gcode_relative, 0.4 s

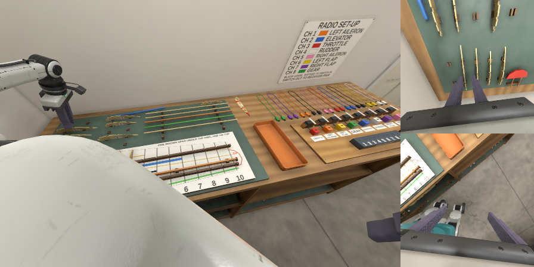R 297 -225 269, 0 0 -100, 0 -100 0, 128. L 159 793 72, -26 22 -94, -66 -75 1, 25. Base. Head 34 49. Camera 135 44 504, 55 37 -75, 56 -83 0

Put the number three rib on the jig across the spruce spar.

T2 G91 G1 X-0.6 Y10.2 Z-0.9 A0.0 B-0.3 C-2.4 S24.7
